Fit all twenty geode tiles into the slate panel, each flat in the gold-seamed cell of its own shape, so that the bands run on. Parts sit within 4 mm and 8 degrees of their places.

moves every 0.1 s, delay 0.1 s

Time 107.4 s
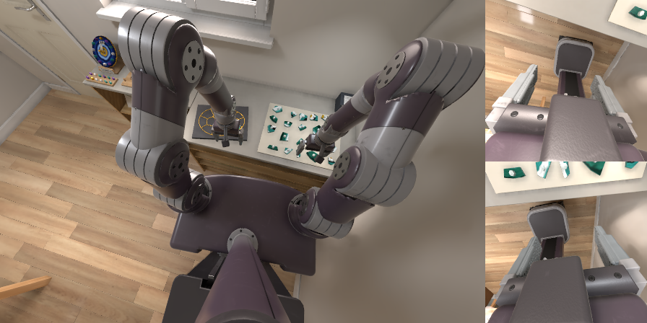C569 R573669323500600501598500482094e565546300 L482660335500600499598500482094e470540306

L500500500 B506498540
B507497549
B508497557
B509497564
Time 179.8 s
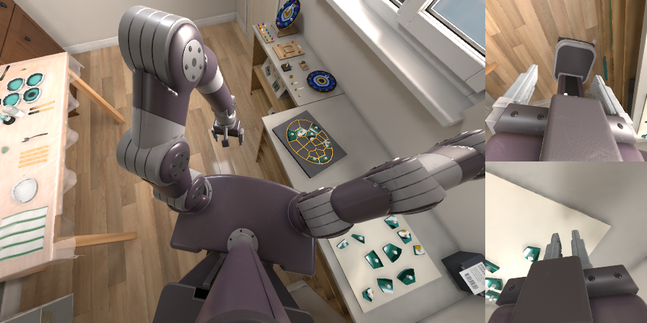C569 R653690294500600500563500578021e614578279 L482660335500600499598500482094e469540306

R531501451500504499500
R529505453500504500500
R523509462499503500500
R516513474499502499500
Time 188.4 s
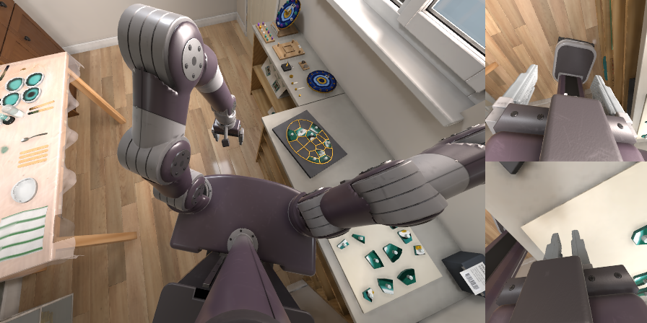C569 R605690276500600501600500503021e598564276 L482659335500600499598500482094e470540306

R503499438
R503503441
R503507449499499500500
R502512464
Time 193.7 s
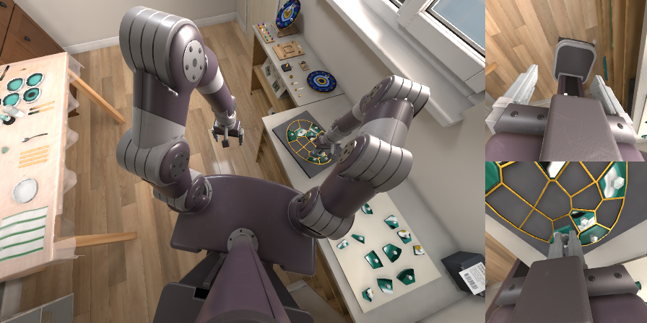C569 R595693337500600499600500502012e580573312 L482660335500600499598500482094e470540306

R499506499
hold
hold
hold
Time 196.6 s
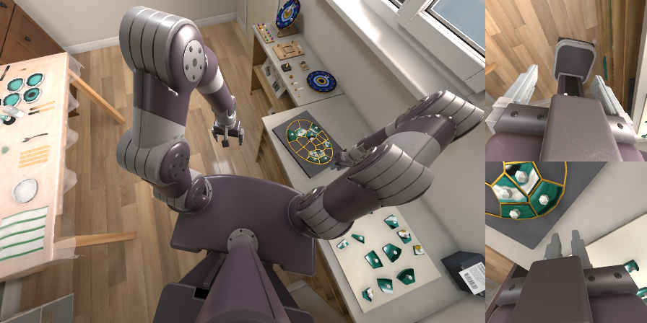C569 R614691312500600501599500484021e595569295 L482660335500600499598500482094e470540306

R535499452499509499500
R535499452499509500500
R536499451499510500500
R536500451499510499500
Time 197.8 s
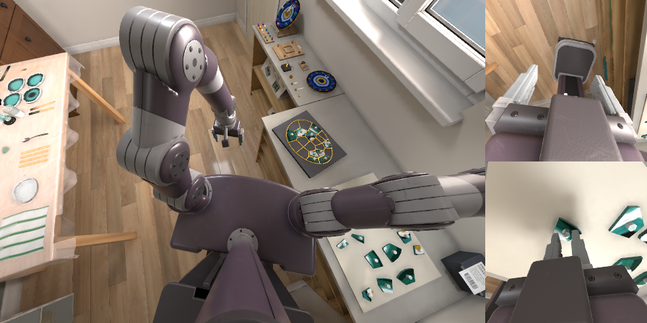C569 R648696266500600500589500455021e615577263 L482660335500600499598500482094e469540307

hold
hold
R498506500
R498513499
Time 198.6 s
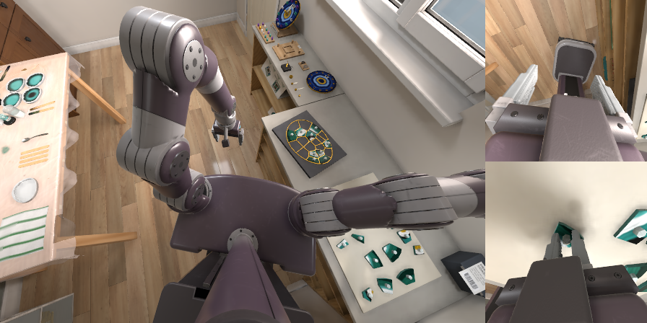C569 R648702266500600500589500455021e617582263 L482660335500600499598500482094e469540307

hold
hold
R499499500500500500479
hold
hold
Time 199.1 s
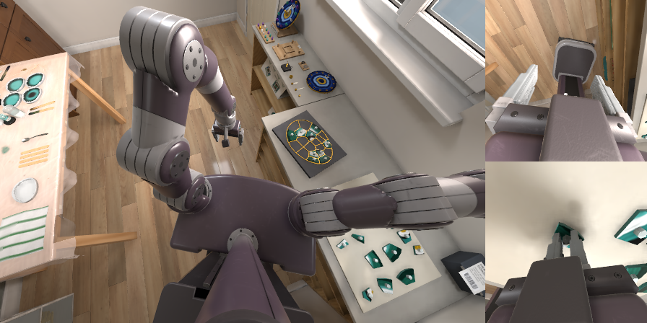C569 R648702266500600500589500455012e617583263 L482660335500600499598500482094e470540307

hold
R499493499
R499482499
R498474503500501499500
R495474510500503500500
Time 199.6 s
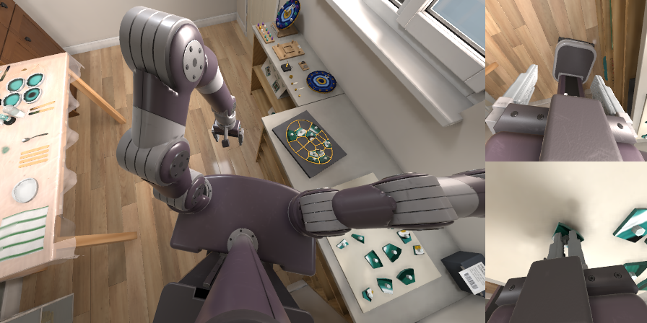C569 R648699266500600500589500455012e616580262 L482660335500600499598500482094e469541307

R490479521500505500500
R484486535500507500500
R478492547500510500500
R475496554500511501500
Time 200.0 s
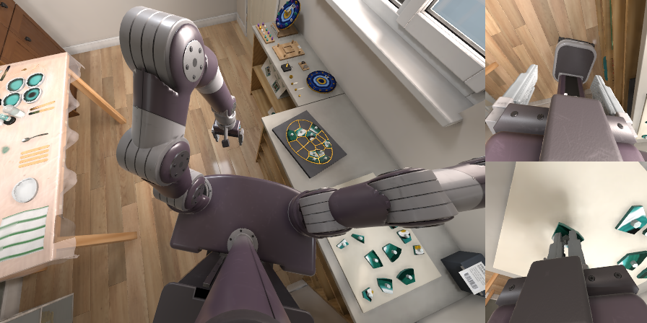C569 R644690275501600500586499449012e612572268 L482660335500600499598500482094e470541307

R474498557501512501500
R473500558501512500500
R474500558501513500500
R474500558501513500500
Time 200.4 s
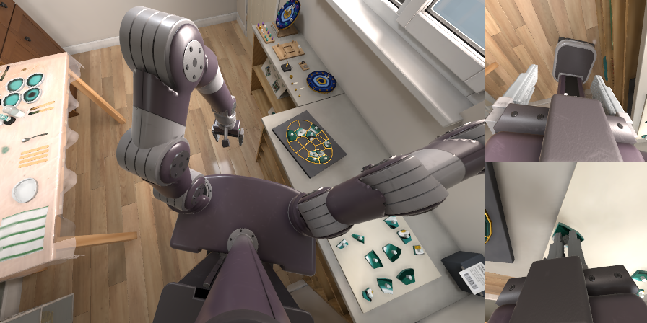C569 R634690298501600499576499435012e605571284 L482660335499600499598500482094e470540306

R473500558501512500500
R473500558501512500500
R474501556501512500500
R476503552501512500500
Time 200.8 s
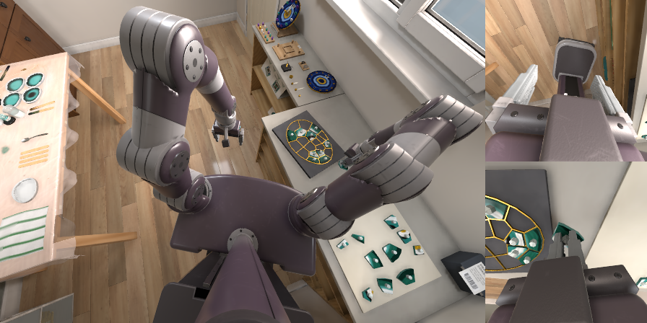C569 R624690322501600499564499423012e597573299 L482660335499600499598500482094e470540306

R481505542501509500500
R486507529501506501500
R492509516501504501500
R497511506
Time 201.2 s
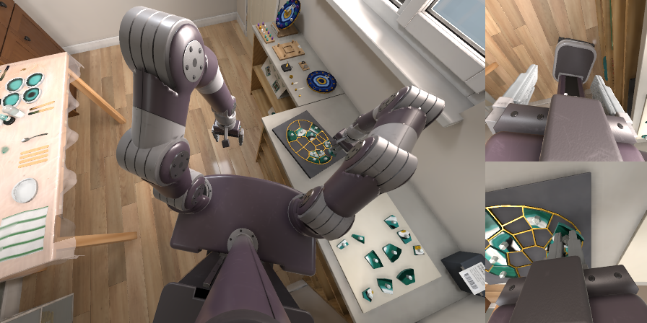C569 R616692340500600499553499415012e592578309 L482660335500600499598500482094e470540306

R499510501
hold
hold
hold
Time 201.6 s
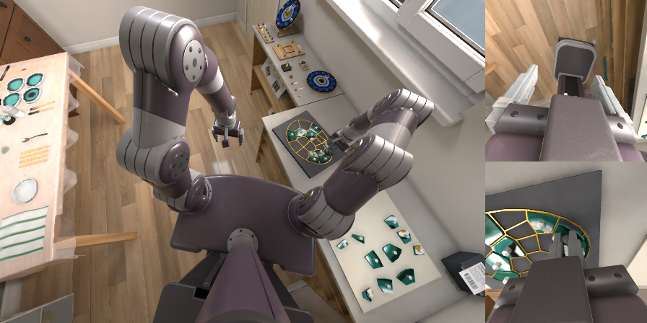C569 R615696342500600500551500414012e592581311 L482660335500600499598500482094e470540306

hold
hold
R500503498
R501506497
R501507497
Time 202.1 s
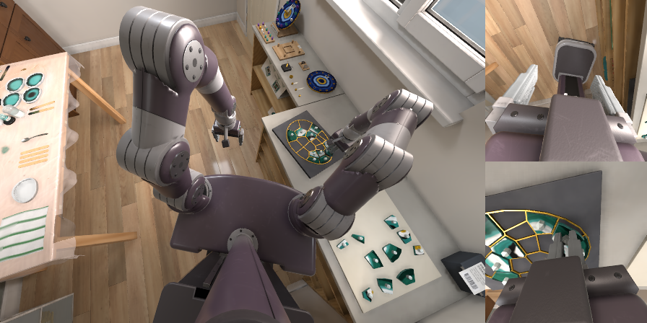C569 R616697341500600500551500414012e592582311 L482660335500600499598500482094e470540306

R500506499
R499505499
R499504499
hold
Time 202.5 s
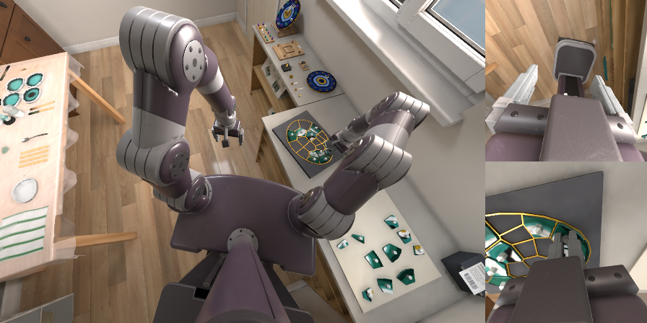C569 R616700341500600500551500414012e593584311 L482660335500600499598500482094e470540306

hold
R499500500500499499510
R499500500500499499509
R499499499500500500500
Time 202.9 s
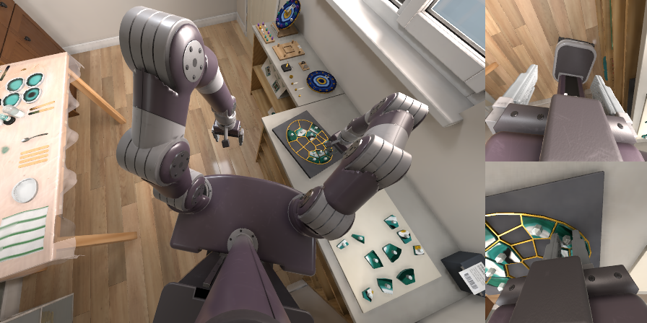C569 R616700341500600500552500415022e593585312 L482660335500600499598500482094e470540306

hold
R499497499
R499488500
R500479499
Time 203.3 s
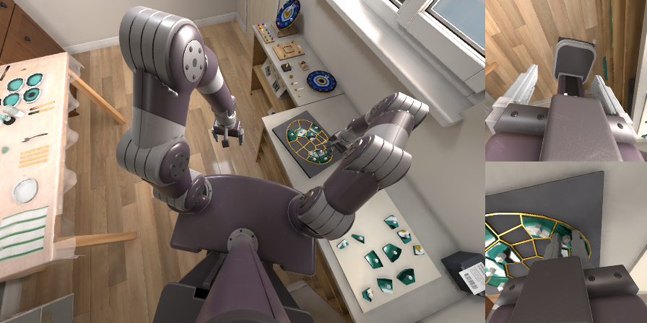C569 R616700341500600500552500414021e593584311 L482660335500600499598500482094e470540306

R503477494500499500500
R508483486
R516489473500497500500
R524493461500496500500
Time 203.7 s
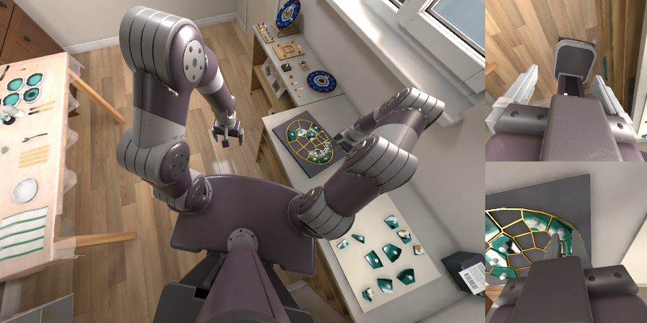C569 R619692337500600500553500415021e593578308 L482660335500600499598500482094e470540306

R529495453500495500500
R532498448500495500500
R533499447500494500500
R534499447499494500500
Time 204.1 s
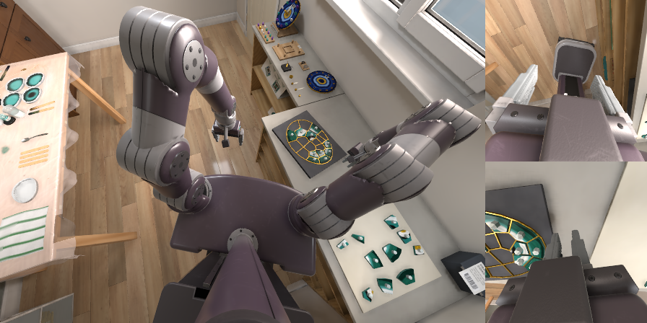C569 R631691317500600501559501419021e601574297 L482660335500600499598500482094e470540306

R534498447499494499500
R534499446499494499500
R533499446500494499500
R533499446500494500500
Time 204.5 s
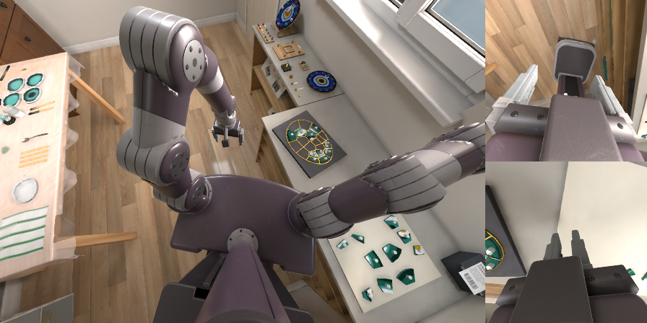C569 R645691296500600500566500425021e609575283 L482660335500600499598500482094e470540306

R534499447499494499500
R534499447499495499500
R534499446499495499500
R534500446499494499500
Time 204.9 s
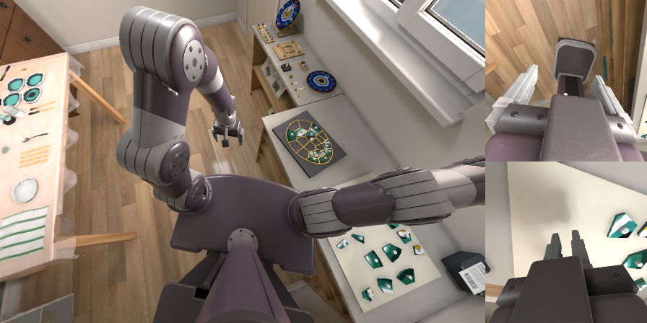C569 R659691274500600501572501430021e616578268 L482660335500600499598500482094e469540307

R532503450499494500500
R528506455500495500500
R521511467500497499500
R513513479499498499500
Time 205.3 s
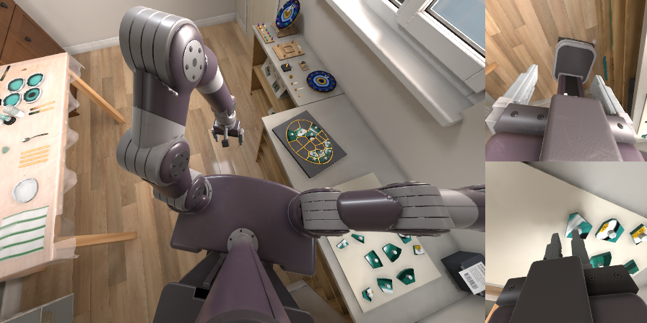C569 R672692254499600501577501436021e621586256 L482660335500600499598500482094e469540307

R506509490
hold
R500499500500500499500
hold
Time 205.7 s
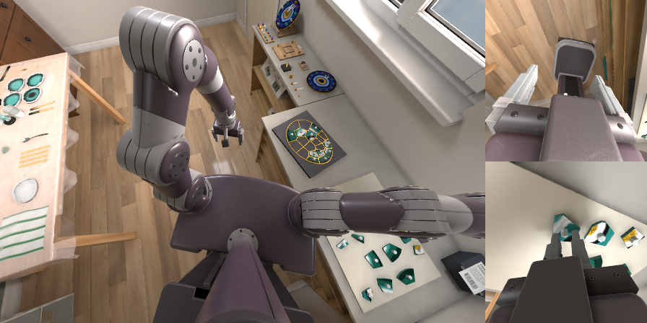C569 R674696250500600500577500437021e623591252 L482660335500600499598500482094e469540307

hold
R498507501500499500500
R497513502
R498514502
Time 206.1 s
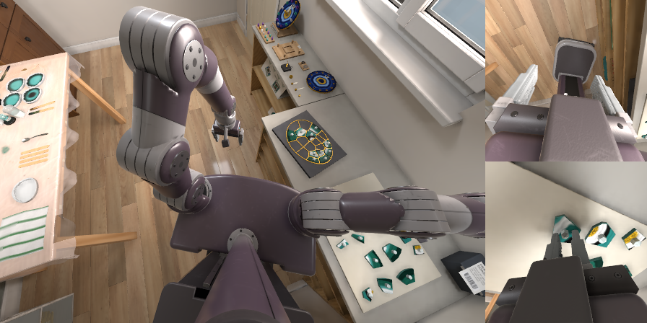C569 R674698250500600500578500437021e623592252 L482660335500600499598500482094e469540307

R499510500
R499505500
hold
R499499500
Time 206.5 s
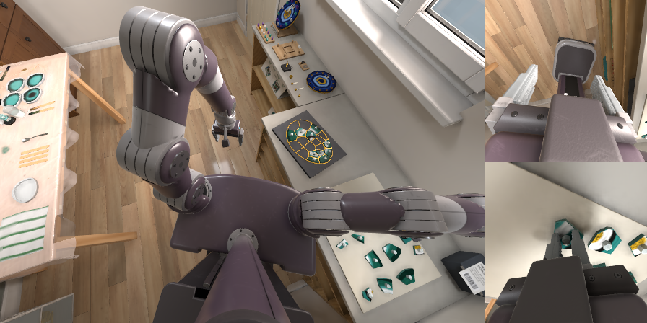C569 R674702251500600500578500437021e624596253 L482660335500600499598500482094e469540307

hold
R499499499500500500479
hold
hold
R499499500
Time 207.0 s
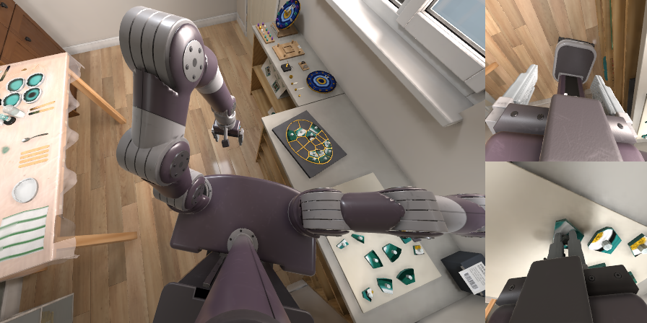C569 R674702251500600500578500437012e624596253 L482660335500600499598500482094e469540307

R499497500
R499487500
R498477501
R494473505500497500500
R488476512500494500500
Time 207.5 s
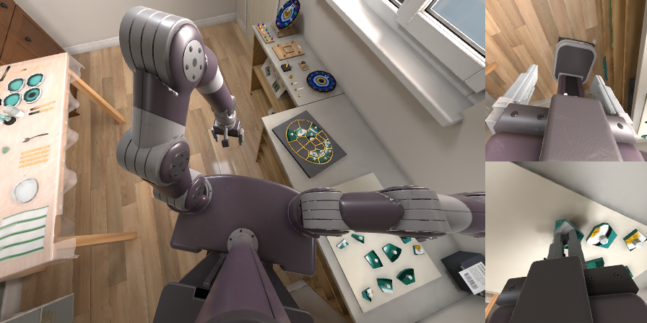C569 R673696251500600500578500438012e623592253 L482660335500600499598500482094e469540307

R478482525500488500500
R468488537500483500500
R461494545500479500500
R458497549500478501500
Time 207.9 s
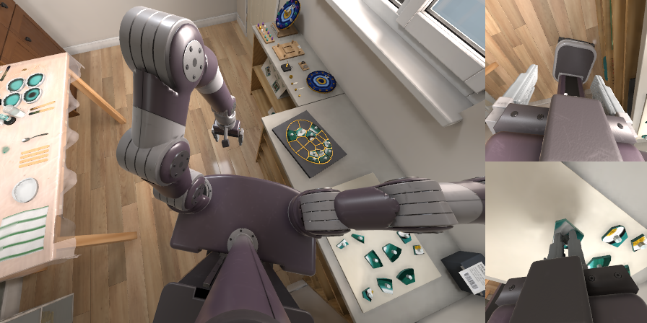C569 R663690263501600499589499454012e619581259 L482660335499600499598500482094e469541307

R456499550501477501500
R456499550501476501500
R456499550501476501500
R456499550500476501500
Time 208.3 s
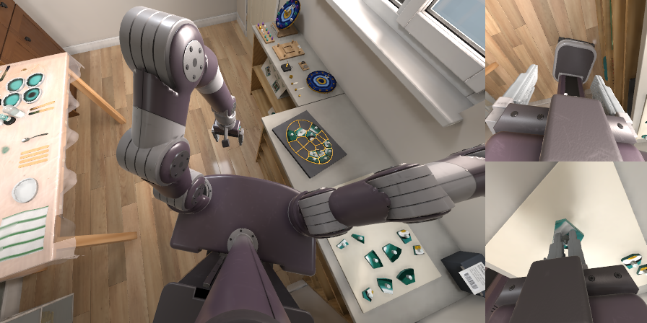C569 R646689284501600499599499486012e612573272 L482660335499600499598500482094e470540307

R456499551501477500500
R457499551501477500500
R457499550501476501500
R456500550501476501500
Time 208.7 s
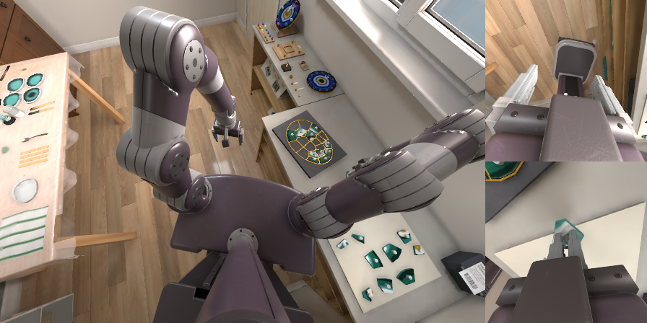C569 R629689305501600499598499519012e603570287 L482660335499600499598500482094e470540306

R456500551501477501500
R456499551501477501500
R456499551501476501500
R456500550501476500500
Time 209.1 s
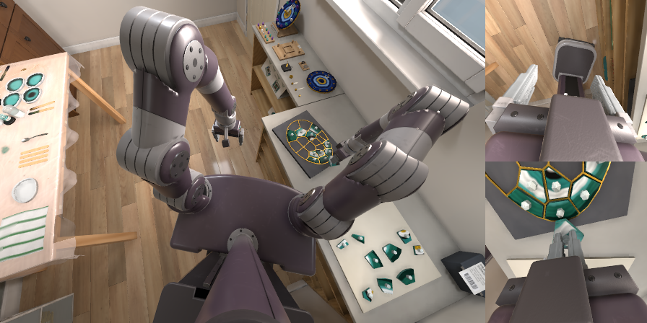C569 R611690326500600499586500551012e592570302 L482660335499600499598500482094e470540306

R457500551501476500500
R457500551501477501500
R459502548500478501500
R463504543501480501500
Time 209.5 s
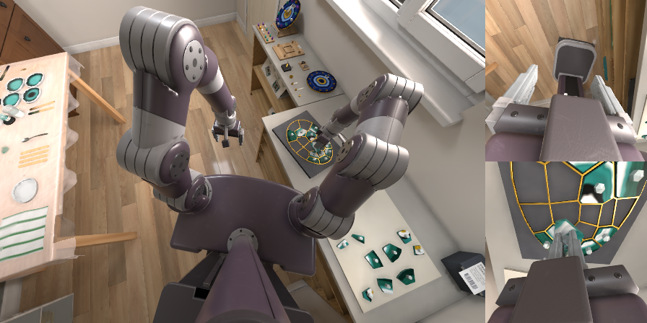C569 R593690347501600499565500576012e579573314 L482660335500600499598500482094e470540306

R473506531501485501500
R483508519501491500500
R492511509501496500500
R497511503
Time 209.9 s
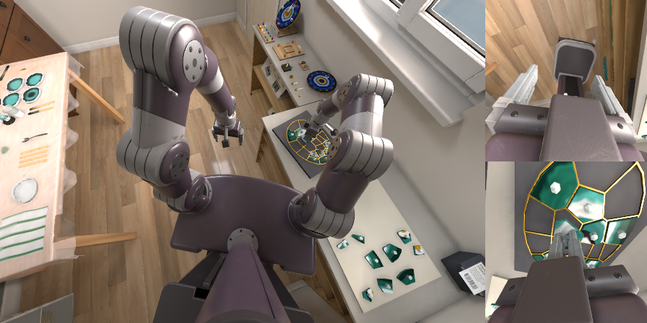C569 R584693359501600499549500587012e571578321 L482660335500600499598500482094e470540306

R500507500
hold
hold
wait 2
R498503499
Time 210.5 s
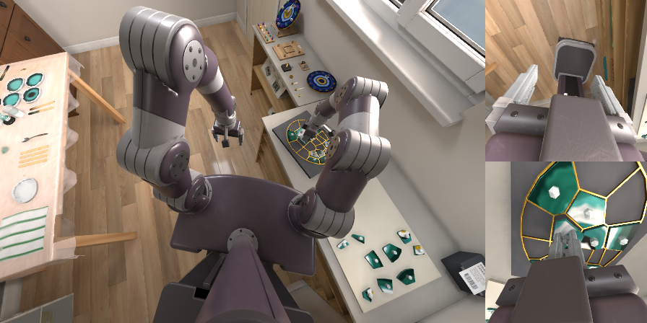C569 R583696359500600500549500587012e571581322 L482660335500600499598500482094e470540306

R497506499
R497507499
R498507499
R499506498
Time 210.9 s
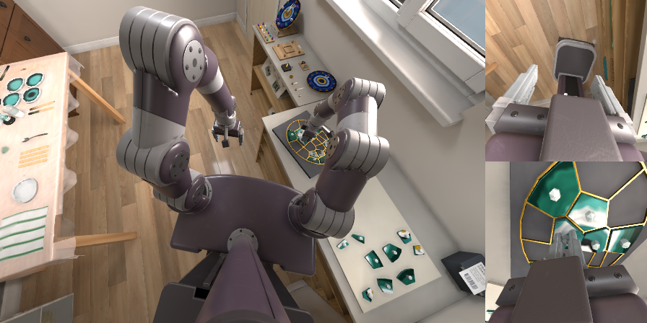C569 R583698359500600500549500587012e571583323 L482660335500600499598500482094e470540306

R500504499
hold
hold
R499500499500500500510
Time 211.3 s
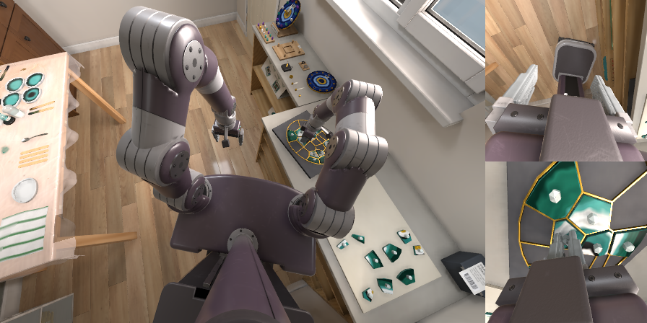C569 R583700359500600500549500587012e571585323 L482660335500600499598500482094e470540306

R499500499500500500509
hold
hold
R500497499
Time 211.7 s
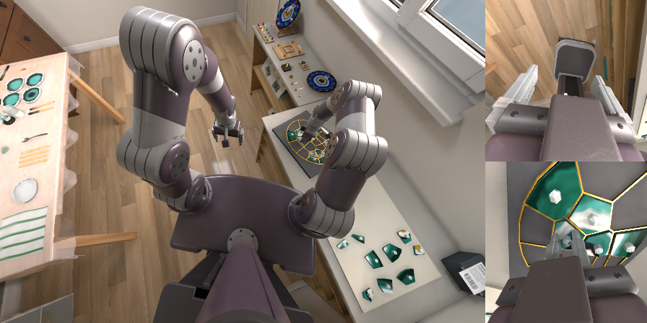C569 R582700359500600500549500587021e571585323 L482660335500600499598500482094e470540306

R500488499
R500478498
R501478493500501500500
R503483484500503500500
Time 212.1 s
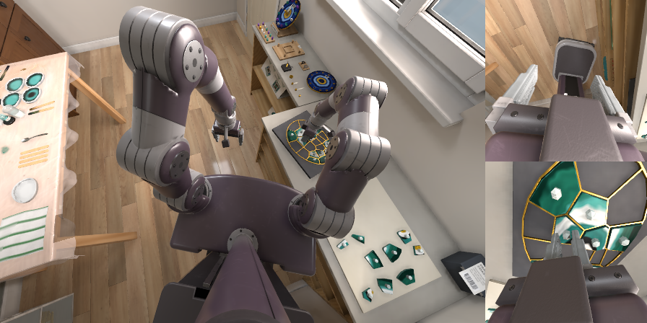C569 R583695359500600500549500587021e570581322 L482660335500600499598500482094e470540306

R506489468500505500500
R509493455500507500500
R511496444499508500500
R512498439499509500500
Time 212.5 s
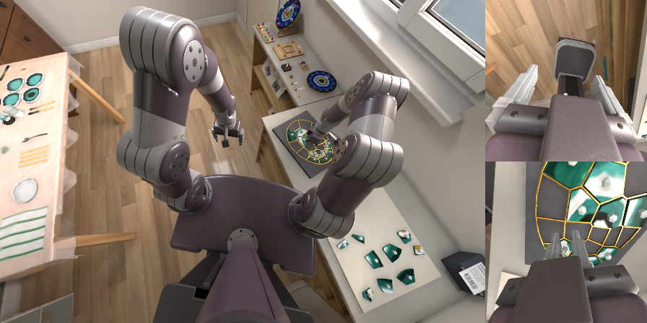C569 R586691345500600501556499583021e573573316 L482660335500600499598500482094e470540306

R513499437499509500500
R513499437500510500500
R513499437500510500500
R513499437499509500500
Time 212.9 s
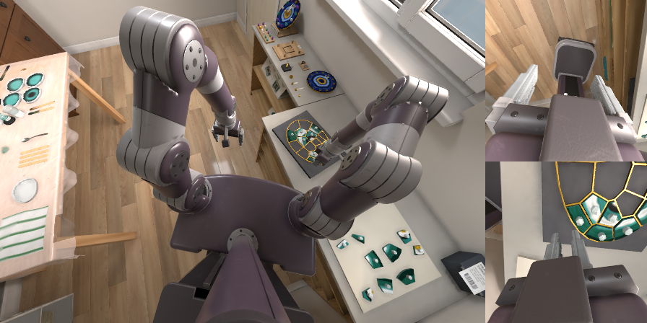C569 R591691319500600501567499574021e580567305 L482660335500600499598500482094e470540306

R512499437499509500500
R512499438499509500500e518498457 Le500500501
R512499438500510500500e510499448 Le500500502
R513498439500510500500
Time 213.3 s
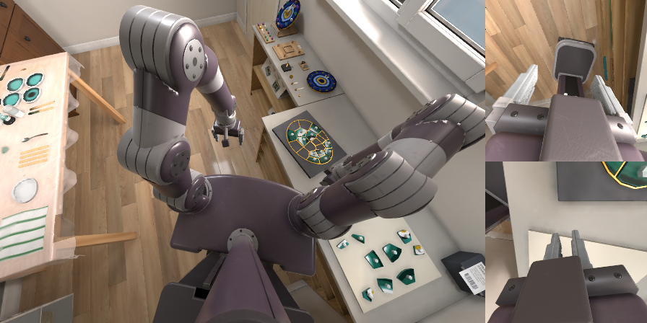C569 R596691293500600500576500565021e590564291 L482660335500600499598500482094e470540307

R513498439499510500500
R515498439499509500500
R515497439499509500500
R515497438499509500500
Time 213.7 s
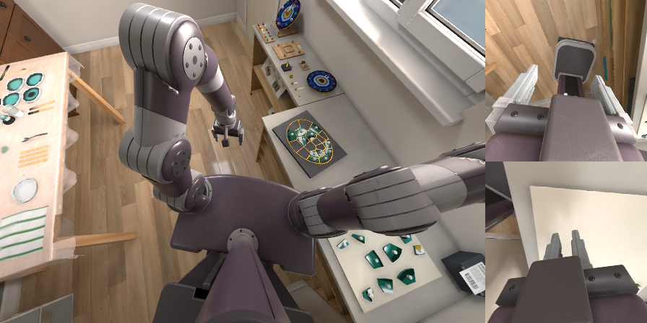C569 R602691267500600501584500554021e595564268 L483660335500600499598500482094e470540307

R516498438499510500500
R516499438499510499500
R514502442498509499500
R513505447498508500500
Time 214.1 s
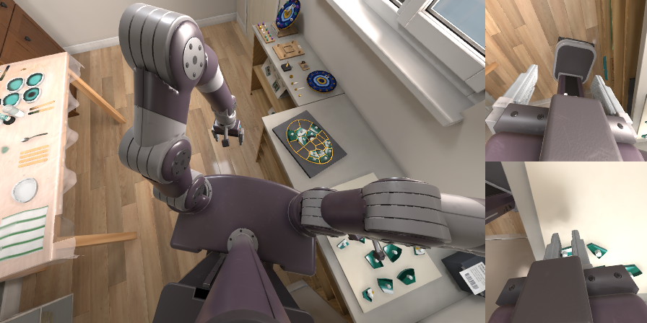C569 R607691242500600501591499541021e600564245 L482660335500600499598500482094e470540307

R510510461499506500500
R507513475499503500500
R504508487
R502502495
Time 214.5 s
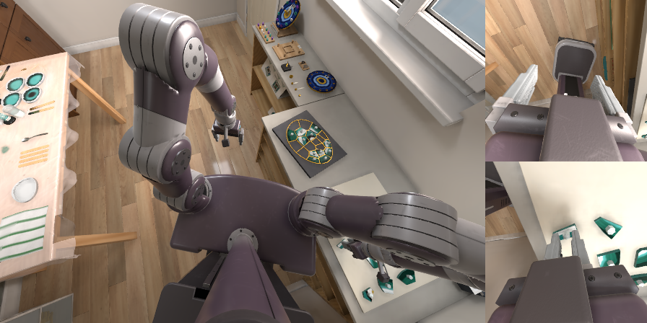C569 R610696228500600501594500535021e603569231 L482660335500600499598500482094e470540307

hold
hold
hold
hold
R499506499
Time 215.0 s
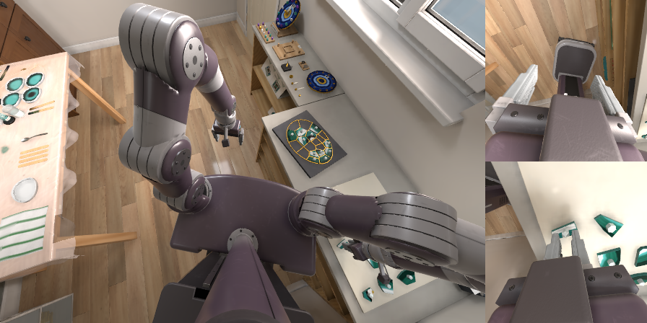C569 R611696227500600500594500535021e603570231 L482660335500600499598500482094e470540307

R498513499500499500500
R498514500
R499510500
R499505500
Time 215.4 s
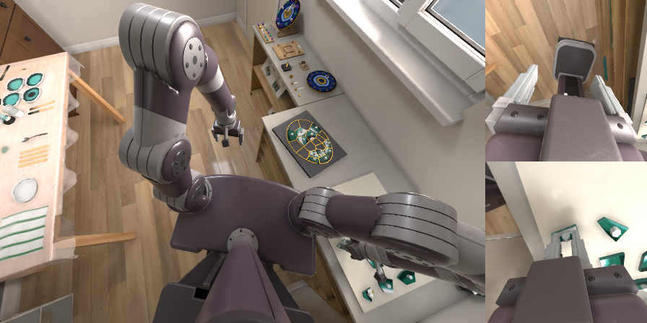C569 R610700227500600500593500536021e603574231 L482660335500600499598500482094e470540307

hold
hold
R500499500500500499479
hold
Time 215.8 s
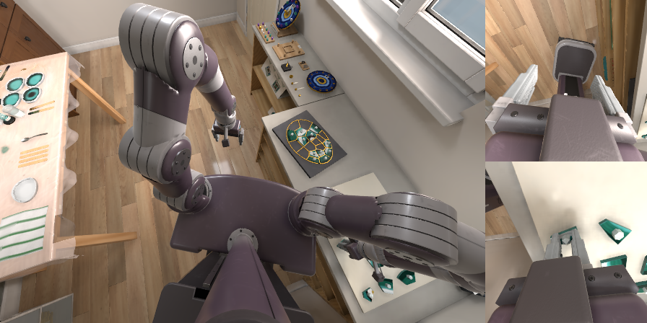C569 R610702227500600500593500536021e602576231 L482660335500600499598500482094e470540307

hold
hold
R499497500
R499488500
R499477501
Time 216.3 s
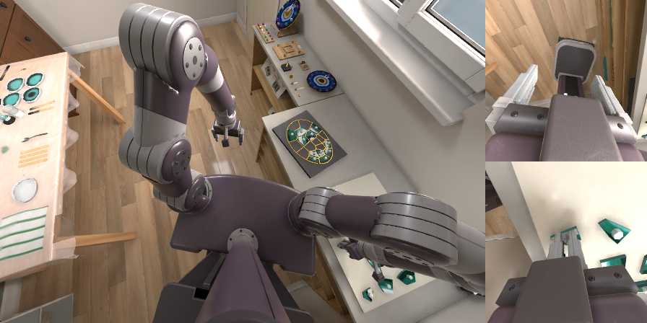C569 R610702227500600500593500536012e602575231 L482660335500600499598500482094e470540307

R499474507500502500500
R498477516500505501500
R498483532500510501500
R498488546500514500500
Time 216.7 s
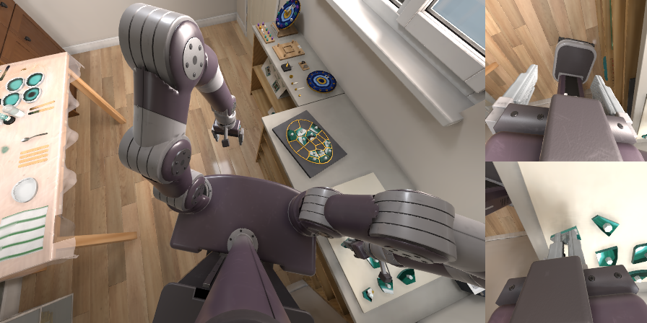C569 R610692230500600500594500533012e602566234 L482660335500600499598500482094e470540307

R497494556500516500500
R496499561500518500500
R495501563501519500500
R495501563501519499500
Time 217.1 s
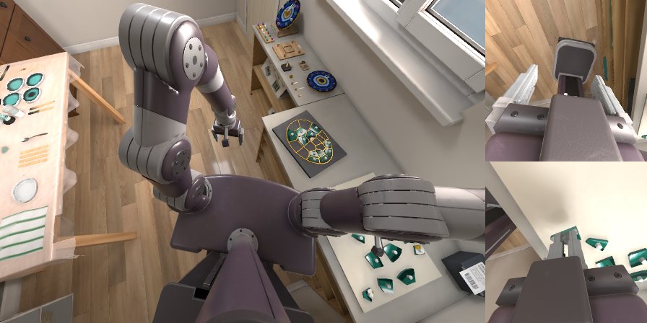C569 R611689252500600499599500511012e599563253 L482660335500600499598500482094e470540307

R495502562501519500500e496503549 Le500500501
R495503562500519500500e489506547 Le500500502
R496501564500518500500
R498499564501518499500
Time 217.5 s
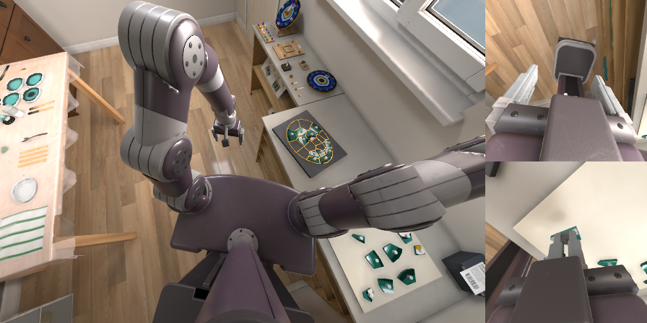C569 R609689278500600499599500483012e596564274 L482659335499600499598500482094e470539307

R498499564501519500500
R498500564501519500500
R497500564501519500500
R497500564501519500500
